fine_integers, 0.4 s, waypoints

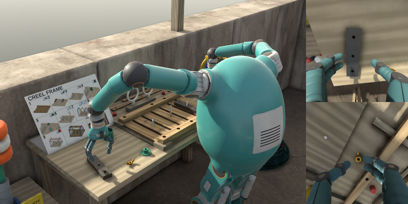R 536 -312 45, -1 -1 -100, -75 66 0, 30, tips 0 -24 145, 12 23 146, -12 23 146. L 180 620 66, -1 1 -100, 7 -100 -1, 67, tips 0 43 145, 12 -41 147, -12 -41 146. Base. Camera -1040 1063 955, 77 -46 -44, -51 -86 0
53649,-31185,4531,12827,-28572,18,3011,0,-2401,14533,1152,2320,14644,-1152,2320,14644,18011,62001,6602,-31318,-1052,179,6660,0,4272,14544,1151,-4103,14653,-1152,-4093,14644,0,0,0

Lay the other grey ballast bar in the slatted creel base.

53644,-31135,4572,12828,-28577,25,3070,0,-2432,14541,1151,2357,14654,-1152,2357,14654,17360,63612,4664,-31271,-978,195,6780,0,4312,14541,1152,-4136,14656,-1152,-4126,14646,-17,-16,1
